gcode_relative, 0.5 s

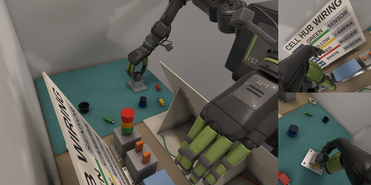R 330 -398 64, 0 -3 -100, 100 -2 0, 24, tips 15 27 124, 24 65 125, 6 65 125, -10 42 56, -22 41 51. L 518 149 323, 0 0 -100, -100 0 0, 96, tips 15 12 123, 21 -106 124, 4 -106 125, -13 -107 122, -28 -104 102. Base. Camera 729 247 588, -42 -65 -64, -86 50 6

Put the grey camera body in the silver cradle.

T1 G91 G1 X-0.2 Y-0.1 Z-4.4 A0.0 B0.0 C0.0 S9.1
